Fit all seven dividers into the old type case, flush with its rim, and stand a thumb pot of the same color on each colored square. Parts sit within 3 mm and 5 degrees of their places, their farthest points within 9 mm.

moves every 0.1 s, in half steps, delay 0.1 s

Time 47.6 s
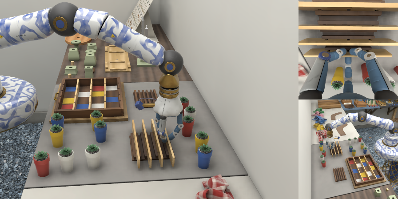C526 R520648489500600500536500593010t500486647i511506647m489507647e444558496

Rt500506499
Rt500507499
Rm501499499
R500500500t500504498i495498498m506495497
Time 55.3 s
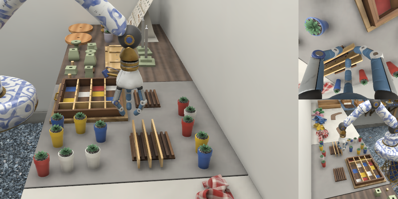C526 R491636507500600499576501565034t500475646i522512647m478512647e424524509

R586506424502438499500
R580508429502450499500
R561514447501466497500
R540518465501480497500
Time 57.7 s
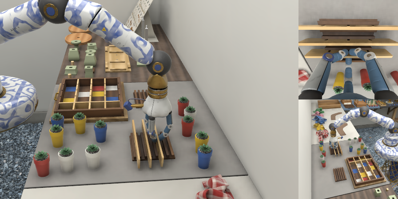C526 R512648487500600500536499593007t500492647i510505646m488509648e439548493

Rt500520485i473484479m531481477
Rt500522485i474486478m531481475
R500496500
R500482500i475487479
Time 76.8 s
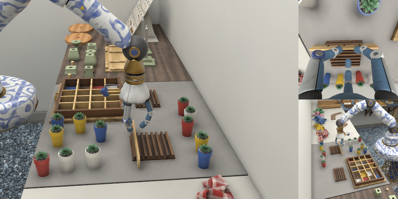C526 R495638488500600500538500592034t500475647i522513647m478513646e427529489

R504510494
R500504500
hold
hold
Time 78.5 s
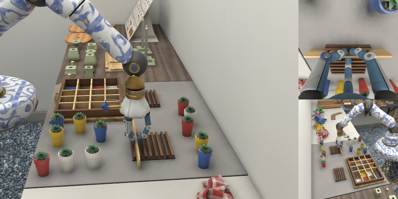C526 R495648485501600500536499593008t500489647i510506647m488507647e430535487

Rt500505498i494497497m507496497
Rt500512492i484491489m519489489
R500502500t500520486i475485480m529483479
R500500500t500522484i473485476m531482475
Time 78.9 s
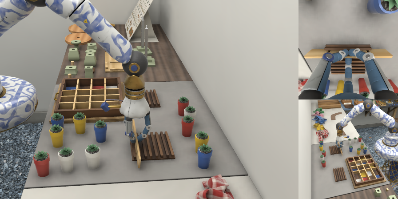C526 R495648485501600500536499593003t500493646i507504646m488507647e430535487

R500496500i474486478m530482476
R500482500t500521486
R497466503
R489444517500506500500
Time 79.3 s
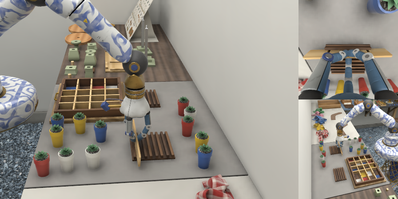C526 R495647485501600500536499593001t500494645i506503645m489507647e430534487

R480430538498512501500
R467436571498524501500
R456452596500534500500
R448468610500542500500
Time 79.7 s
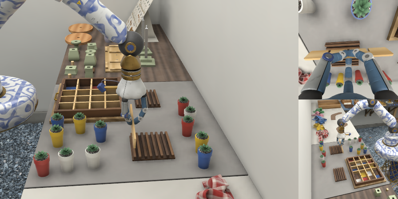C526 R490634493501600500546500589001t500494645i506502645m490507646e423525493

R445480613498550501500
R445490613498556501500
R446496615500558500500
R444498616500562500500
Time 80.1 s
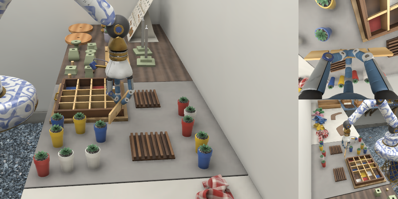C526 R479629517502600498574500567001t500494645i506502645m490507646e415516507

R445498613500564500500
R445498613500564500500
R445500613499564498500
R446500615499562498500
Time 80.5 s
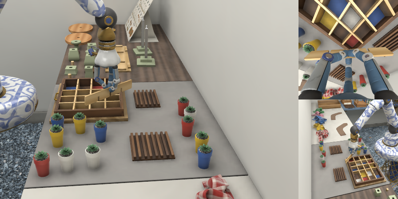C526 R466629542502600498596499527001t500494645i506502645m490507646e408512521

R445502613499560498500
R447502613499556498500
R447504613499552498500
R447508608499544498500
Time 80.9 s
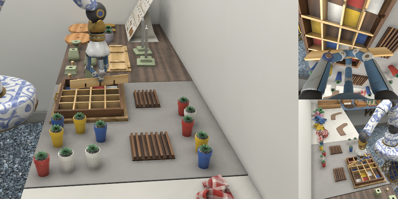C526 R454629566502600496599497483001t500494645i506502645m490507646e402513535

R452516598501536497500
R465522576502526499500
R477524547502516499500
R491520521
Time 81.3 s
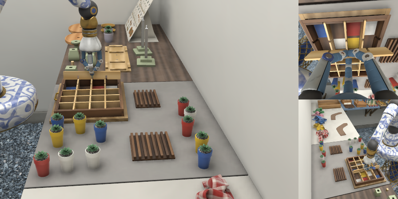C526 R443633587502600495590496457001t500494645i506502645m490507646e398516547

R498510505
R500504500
hold
hold
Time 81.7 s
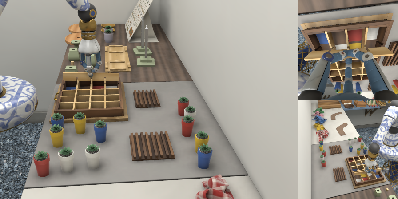C526 R442636590502600496589496454001t500494645i506502645m490507646e398518549

hold
R499504498500496500500
R497508499499492498500
R498512501
R498514501499496498500
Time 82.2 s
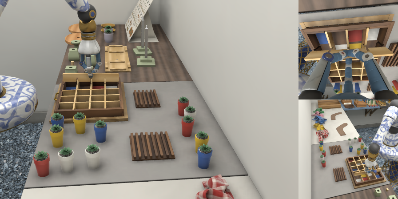C526 R442637590503600496590496457001t500494645i506502645m490507646e399518550

R500516500
R500518500
R500518500
R500518500
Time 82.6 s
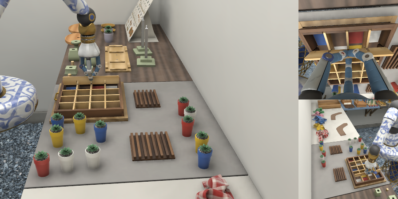C526 R442640590504600496591495459000t500494645i506502645m490507646e399520551

R500514500
hold
R502504499
hold
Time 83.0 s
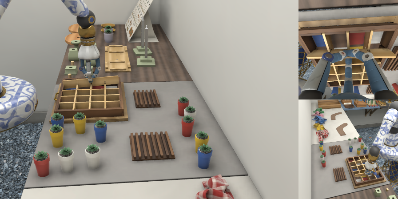C526 R441642590504600496591495459000t500494645i506502645m490507646e400521552

Rt500516490i480489485m523486484
R502504499t500506497i493496496m508495496
R502506499501498502500t500499500i500501500m499500500
R502506499501496502500i501501500m499501500
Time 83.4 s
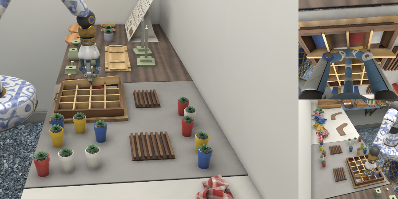C526 R441642590504600496591495459002t500493646i506502645m489507647e400521552

R502502499500494500500t500499500i501501500m499501500
R499482498500494500500t500498499i502501499m499501499
R500464496501494502500t500493499i505503500m496502499
R503466490t500488500i508506501m492504499
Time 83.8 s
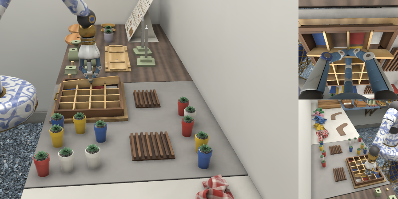C526 R441640590503600496593495463007t500490646i508503645m487509647e400520551

R503478486499500503500i508506502m494503500
R503492486499500503500t500495501m498501500
R502504489499500503500i503502501
R502518493
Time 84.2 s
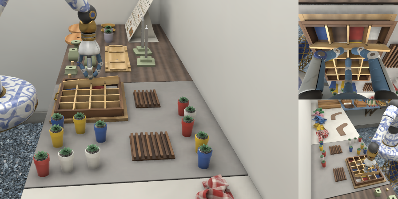C526 R442636587502600496593497463025t500479646i516509646m481511646e399517548

R499528498i501501500
R500534500
R500536500i502501501m500499501
R500536500
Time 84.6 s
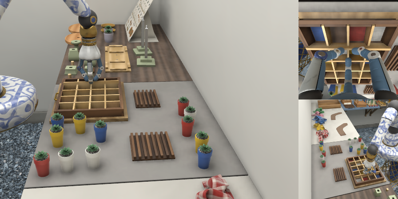C526 R442642586501600496593497463024t500480646i516509646m482511646e401520549

R500534500
R499526498t500498502i503501502
R499526498t500497502i504501502m501500500
hold
Rt500496502i505501502
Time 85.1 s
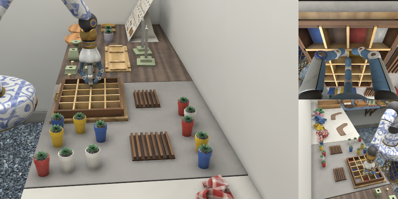C526 R442644587502600496593497463022t500482645i516510645m482511646e403521551

R499524498t500491503i509504503m497501500
R499510498t500484503i515507503m491505501
R503492497t500477503i521510503m487507501
R515464490499496498500t500477502i521511502m489506500
R533440479499490498500t500489500i512507500m495503500
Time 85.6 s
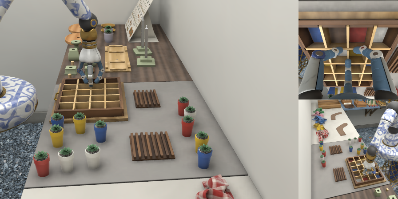C526 R442643586501600496593497463042t500470647i525514647m475514647e403521550

R562438461499480496500t500503499i499500499m500501500
R589454447500470496500t500507499i493497499m501499500
R603472439500462494500t500507500m501499500
R606482436499458492500
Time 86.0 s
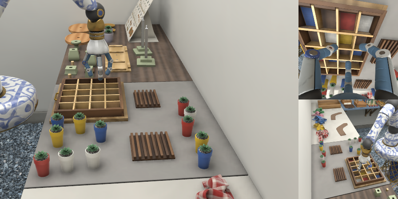C526 R455632579504600496597495477056t500463647i533519647m471517647e404517542

R606490436496454491500t500502500
R607496433496450491500
R608500435496446491500
R608502435496446489500
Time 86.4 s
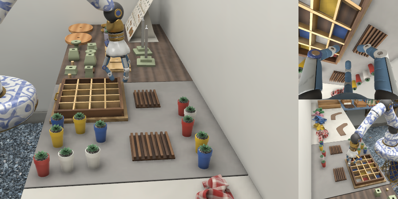C526 R479629565511599497599489511051t500467647i530517646m471517647e414520534

R606502436493446488500
R605500434491444488500
R606500436491446488500
R606502436491450488500
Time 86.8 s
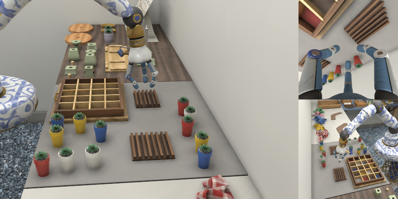C526 R503629552519598498585484550051t500467647i529517646m471517647e425527525

R608504435491454488500
R607504437491456488500
R603508439491462488500
R594510444492470490500
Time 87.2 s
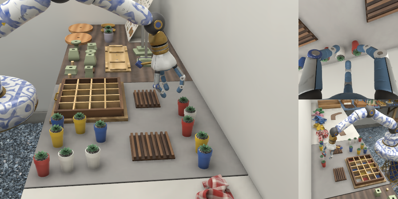C526 R526630538527596500561483577051t500467647i529517646m471517647e436540516

R570516460495480493500
R546520474496488495500
R524516489
R508510499
